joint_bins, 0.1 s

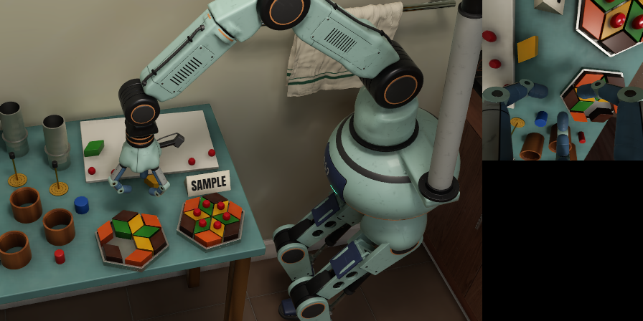R joints -5 37 88 -1 46 -68, 537 50 83, 1 0 -100, 28 96 0, 46, tips 0 -31 133, 27 15 133, -27 16 133. Torso joints 250. Base. Camera 638 1125 1248, -21 -68 -70, -97 22 8

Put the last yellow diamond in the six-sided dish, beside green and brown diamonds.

131 126 132 129 126 125 82 128 128 128 128 128 128 128 128 128 128 128 128 128
